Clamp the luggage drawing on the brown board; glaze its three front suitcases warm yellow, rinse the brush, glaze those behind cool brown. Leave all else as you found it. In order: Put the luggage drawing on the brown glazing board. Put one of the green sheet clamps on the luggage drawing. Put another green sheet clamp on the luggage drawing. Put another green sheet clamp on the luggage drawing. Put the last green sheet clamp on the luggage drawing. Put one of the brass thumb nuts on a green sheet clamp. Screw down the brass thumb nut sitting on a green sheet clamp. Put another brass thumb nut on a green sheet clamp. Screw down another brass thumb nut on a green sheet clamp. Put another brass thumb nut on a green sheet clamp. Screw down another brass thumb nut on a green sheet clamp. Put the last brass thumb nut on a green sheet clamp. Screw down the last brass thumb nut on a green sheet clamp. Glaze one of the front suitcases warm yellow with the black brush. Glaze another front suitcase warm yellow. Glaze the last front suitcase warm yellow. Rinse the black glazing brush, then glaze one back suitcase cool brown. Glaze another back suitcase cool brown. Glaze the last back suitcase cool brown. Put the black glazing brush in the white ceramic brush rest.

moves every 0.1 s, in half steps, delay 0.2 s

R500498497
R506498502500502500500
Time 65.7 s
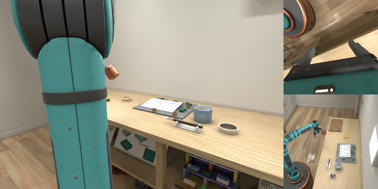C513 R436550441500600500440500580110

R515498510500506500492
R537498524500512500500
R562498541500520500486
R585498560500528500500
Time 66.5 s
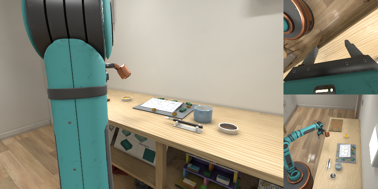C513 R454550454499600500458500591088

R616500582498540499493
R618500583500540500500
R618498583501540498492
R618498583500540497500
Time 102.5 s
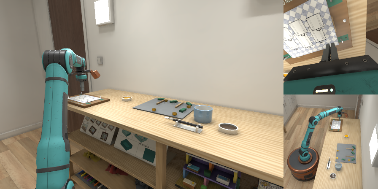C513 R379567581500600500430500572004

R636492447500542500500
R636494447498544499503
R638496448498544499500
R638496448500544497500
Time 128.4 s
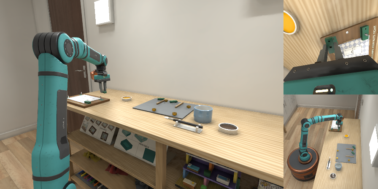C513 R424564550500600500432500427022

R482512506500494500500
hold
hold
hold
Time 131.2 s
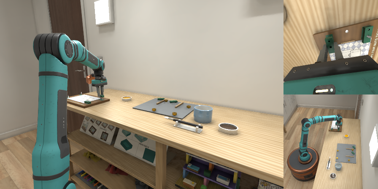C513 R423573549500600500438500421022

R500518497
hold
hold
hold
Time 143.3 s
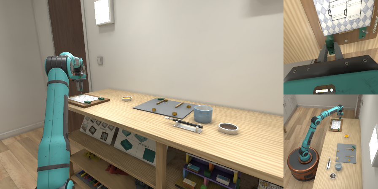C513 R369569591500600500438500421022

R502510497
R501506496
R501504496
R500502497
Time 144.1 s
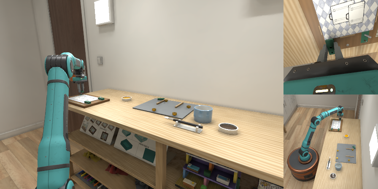C513 R370572590500600500438500421022

hold
R500504497
R498512499
R498520499
R498522499
R498520499
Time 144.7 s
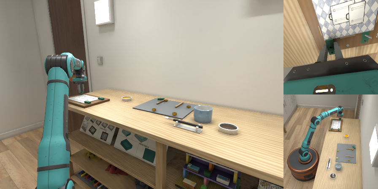C513 R370573590500600500438500421022

R500518497
hold
R498508499
hold
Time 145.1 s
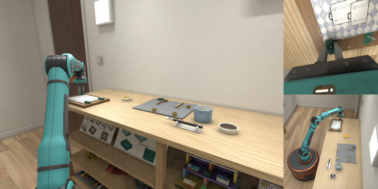C513 R370577590500600500438500421022

hold
R498498499502500501511
hold
R500498497
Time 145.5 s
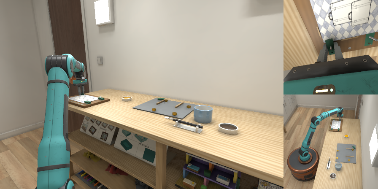C513 R370578590500600500438500421022

hold
hold
hold
R500484497
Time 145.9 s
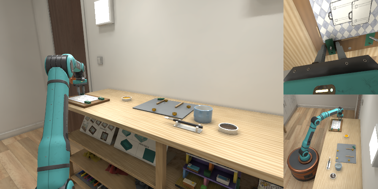C513 R370578590500600500438500421033

R500472497
R500452497
R500444497
R502450497
R511464496
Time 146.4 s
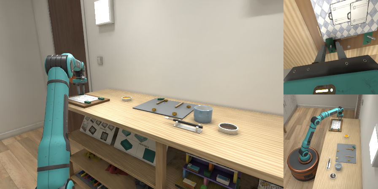C513 R370574590500600500438500421033

R531478489500498500500
R558484482500494500500
R588486473500490500500
R612490468500488500500
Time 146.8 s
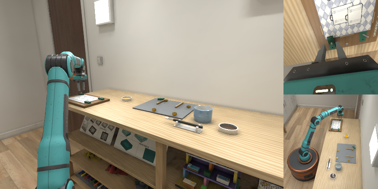C513 R372568590500600500439500421033

R627492465500486500500
R634494463500486500500
R635494461500486500500
R635494461501486498500
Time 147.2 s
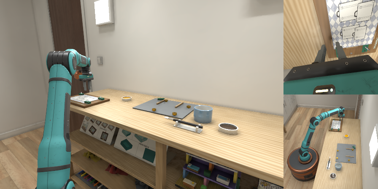C513 R391567585499600500445500417033

R635496461500486497500
R636496460500486497500
R635496461498486499500
R635494461500486500500
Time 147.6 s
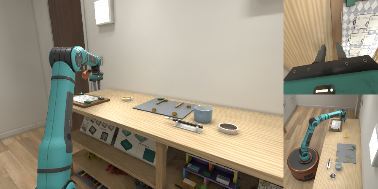C513 R411567579500600500451500413033

R635494461500486500500
R635496461500486500500
R635494461500486500500
R635494461501486498500
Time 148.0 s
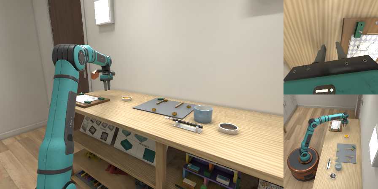C513 R437567573499600500459500409033

R635496461500486497500
R635496461500486497500
R635496461498486499500
R635496461500486500500
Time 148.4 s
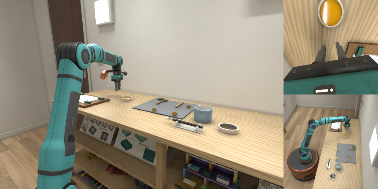C513 R459566566500600500467500406033

R636496460500486500500
R635496461500486500500
R635496461500486497500
R635496461500486497500
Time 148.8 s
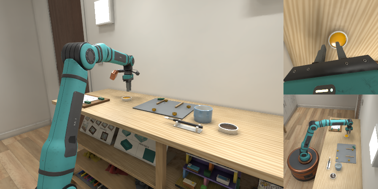C513 R482566560499600500475500403033

R635494461500486497500
R636494460500486500500
R635496461500488500500
R635498461500488500500
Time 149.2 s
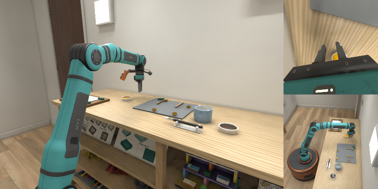C513 R505566554500600500483500401033

R629500462498488499500
R621502463500488497500
R599508471500490497500
R573512479501492498500
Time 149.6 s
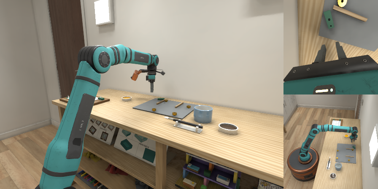C513 R527566548499600500491500400033

R541518487
R518524494
R504528495
R500528497
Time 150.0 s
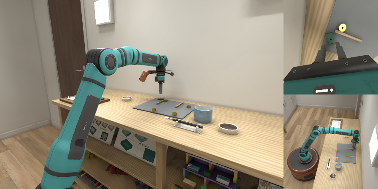C513 R539569545500600500495500400033

R500520497
hold
hold
hold
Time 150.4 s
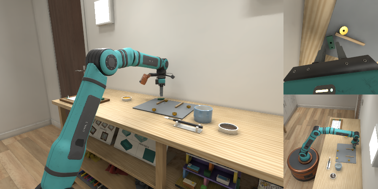C513 R539573545500600500495500400033

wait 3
R500504497
R500512497
R500522497
R500528497
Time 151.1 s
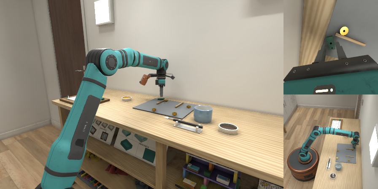C513 R539574545500600500495500400033

R500528497
R500522497
R500514497
hold
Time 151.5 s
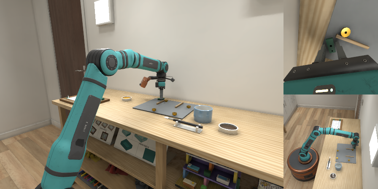C513 R539579545500600500495500400033

hold
R500496497500500500468
hold
hold
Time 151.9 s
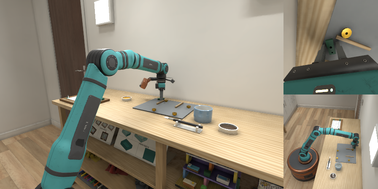C513 R539580545500600500495500400031

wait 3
R498484499
R496472499
R479464501
R458464502500504500500
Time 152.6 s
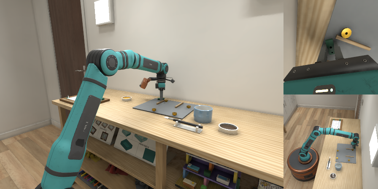C513 R539580545500600500495500400022

R423470508500506500500
R394478511500510500500
R372484514500512500500
R362484516500512500500
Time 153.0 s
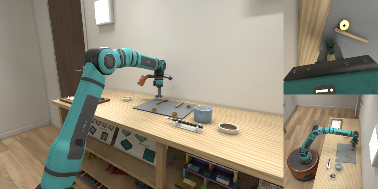C513 R531574546500600500493500400022

R360484517502512501500
R358484515502512501500
R358484515502512501500
R358486515502514501500
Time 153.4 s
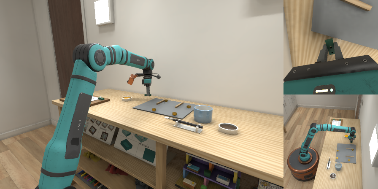C513 R509572549501600500486500401022

R357486517500514503500
R357486517500514503500
R357486517499512502500
R358488515500512500500
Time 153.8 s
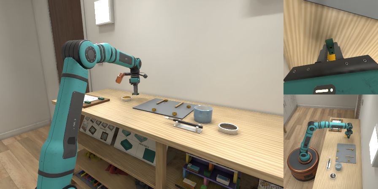C513 R485570552500600500478500403022

R358486515500512500500
R358488515502512501500
R357488517502512501500
R357488517502512501500
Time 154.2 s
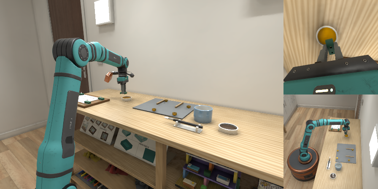C513 R461569555501600500471500404022

R357486517502514501500
R358486515502514501500
R358488515500514503500
R356488514499512502500
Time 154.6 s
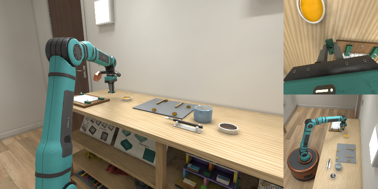C513 R437567559501600500463500407022

R358488515499512502500
R357488517500512500500
R357490517502512501500
R357492517502512501500
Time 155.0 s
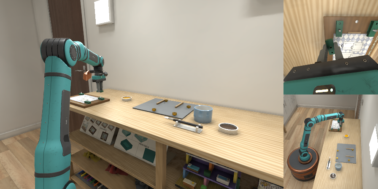C513 R413566562500600499456500410022

R358492515502514501500
R358492515502514501500
R356494514502514501500
R355496516500512500500
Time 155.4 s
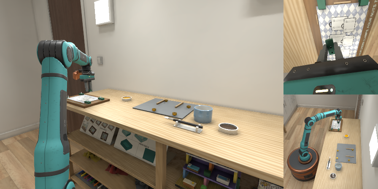C513 R389565565500600500450500414022

R357496517500512500500
R360496517500512500500
R371498515500512503500
R387500510500510503500
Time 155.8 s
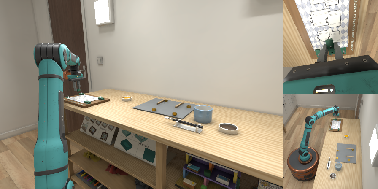C513 R365564568501600500443500418022

R421508506
R452512503502504501500
R477512500
hold
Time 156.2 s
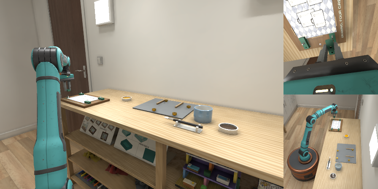C513 R348565571500600500439500421022

hold
hold
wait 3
R509500492
R518504484
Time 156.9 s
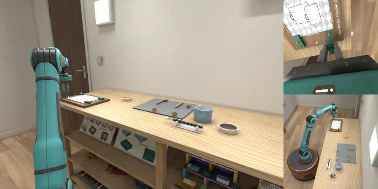C513 R346567571500600500438500421022

R529510477
R531514474
R523516480
R513514487
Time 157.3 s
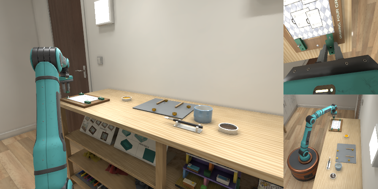C513 R350569568500600500438500421022

R503512492
R500512497
R500514497
R498518499
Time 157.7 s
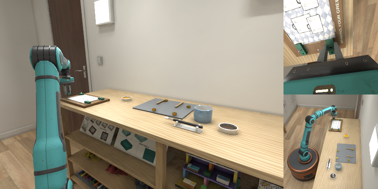C513 R352571567500600500438500421022

R500522497
R498524499
R500522497
R498518499
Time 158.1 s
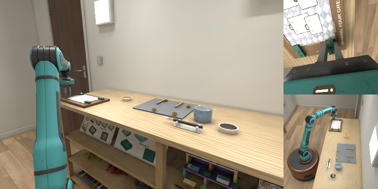C513 R352575567500600500438500421022

hold
R500504497
R500500497
hold
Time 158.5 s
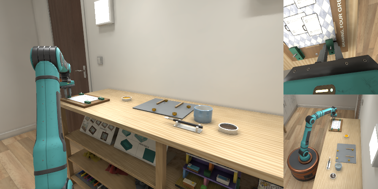C513 R352578567500600500438500421022

hold
R500498497500500500511
hold
hold
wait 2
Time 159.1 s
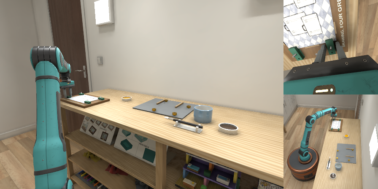C513 R352578567500600500438500421033

hold
R500486497
R500472497
R500454497
R500444497
R502450497
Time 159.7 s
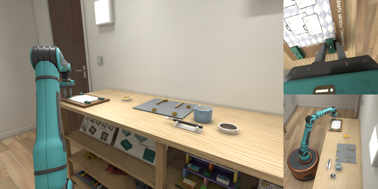C513 R352576567500600500438500421033

R509464492
R531478484500496500500
R554484471500492500500
R585488457500488500500
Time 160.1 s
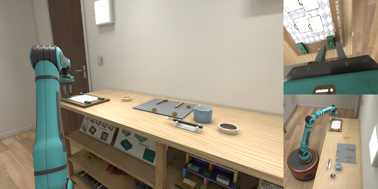C513 R352569566500600500439500421033

R606488446500484500500
R620492439500482500500
R625494435500480500500
R626494434500480500500
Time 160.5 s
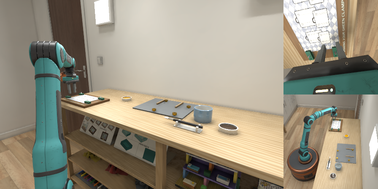C513 R369567558500600500446500416033

R626494434498482499500
R626494434500482497500
R625496435501482498500
R625496435501480498500
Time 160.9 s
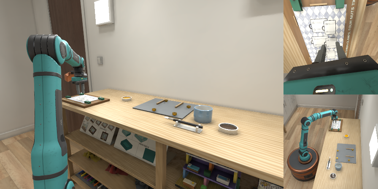C513 R390567548500600500455500410033

R628496435500480500500
R628496435498482499500
R628496435498482499500
R626496434498482499500
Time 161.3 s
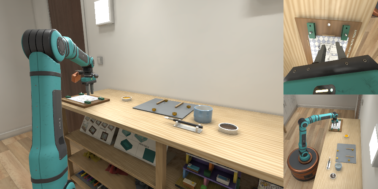C513 R411566537499600500466500406033

R626494434501480498500
R628494435501482498500
R628494435501482498500
R626496437498482499500
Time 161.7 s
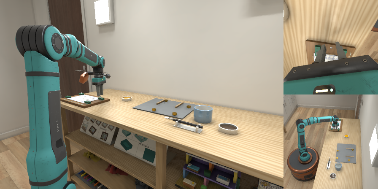C513 R433566526499600500477500403033

R626496437498480499500
R626496437498480499500
R628494435500482497500
R628494435500482497500
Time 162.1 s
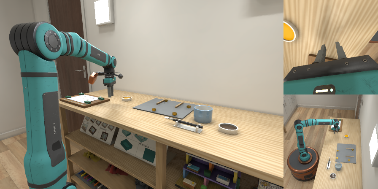C513 R454566516499600500488500401033

R628496435500482497500
R628496435498482499500
R628496435500482500500
R628496435500480500500
